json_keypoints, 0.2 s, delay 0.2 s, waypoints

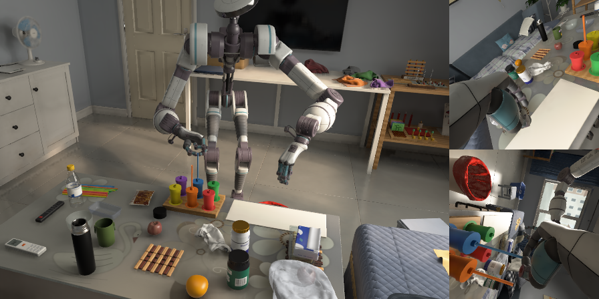R 636 -187 257, 91 16 -38, -16 99 4, 0, tips 24 49 132, 27 69 135, 9 55 83. L 799 209 219, 0 0 -100, -77 64 0, 21, tips 21 -37 153, 30 -79 155, 6 -79 155. Camera 2145 -167 967, -91 7 -41, 6 100 3
{"right": {"points": [527.0, -206.8, 301.8, 638.0, -197.2, 256.1, 634.8, -177.4, 257.0], "thumb": [24.0, 48.6, 132.4], "index": [27.2, 69.1, 135.4], "middle": [8.9, 54.6, 83.0]}, "left": {"points": [799.0, 209.7, 339.2, 783.3, 222.6, 219.2, 814.9, 196.0, 219.3], "thumb": [21.1, -37.3, 152.8], "index": [30.2, -79.1, 154.6], "middle": [5.6, -78.8, 154.5]}}

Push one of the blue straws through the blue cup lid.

{"right": {"points": [526.6, -206.6, 289.1, 637.7, -197.3, 243.6, 634.5, -177.3, 244.4], "thumb": [24.2, 49.6, 131.8], "index": [27.8, 66.8, 134.5], "middle": [8.8, 54.2, 83.5]}, "left": {"points": [798.7, 209.8, 339.1, 782.8, 222.9, 219.1, 814.7, 196.0, 219.2], "thumb": [21.0, -37.0, 152.9], "index": [30.2, -79.3, 154.6], "middle": [5.6, -79.0, 154.6]}}
